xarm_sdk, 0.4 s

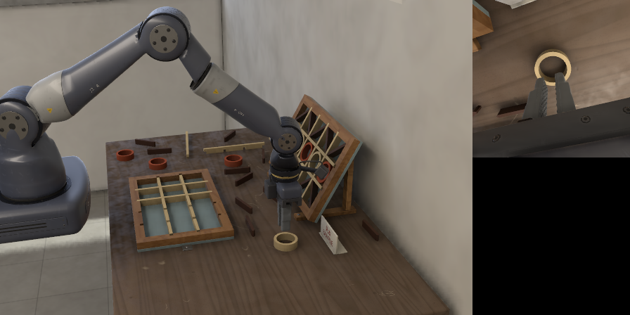R 618 -117 59, 0 1 -100, 0 -100 -1, 14. Base. Camera 258 -1248 755, 20 89 -41, 97 -22 -2
arm.set_servo_cartesian([618.1, -117.4, 58.9, -179.5, 0.3, -0.1])
arm.set_gripper_position(110)
base.move(0.0, 0.0, 0.0)

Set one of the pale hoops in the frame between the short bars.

arm.set_servo_cartesian([621.1, -122.2, 56.6, -179.8, 0.0, -0.1])
base.move(-0.1, 0.0, 0.0)
